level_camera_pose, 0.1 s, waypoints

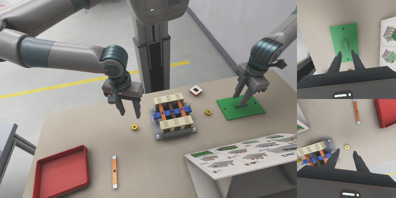R -122 532 363, 0 100 0, -97 0 25, 56. L 360 612 461, 0 100 0, 17 0 -98, 39. Base. Camera 676, -7 78 63, 100 9 0
R469633341500600500403500525056 L590653365500600500517500402039 B500500500

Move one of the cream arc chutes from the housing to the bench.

R483630339500600500417500555056 L586651365500600500519500402039
